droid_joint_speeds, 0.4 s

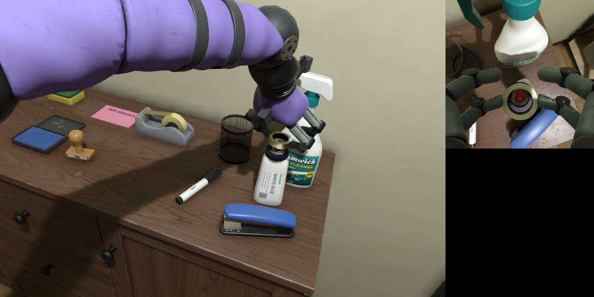R joints 53 48 30 59 -17 48 79, 662 -426 166, 47 -16 -87, -32 -95 0, 38, tips 18 -27 131, 18 27 131, -18 27 130, -18 -28 131. Torso joints 446. Camera 128 -469 518, 76 24 -61, 35 -93 7

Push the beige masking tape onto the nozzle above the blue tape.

[0.00, 0.03, -0.02, 0.07, 0.00, -0.10, 0.00, 0.70, 0.000, 0.000, 0.000, 0.000, 0.000, 0.000, 0.000, 0.000, 0.000, 0.000, 0.000, 0.000, 0.000]
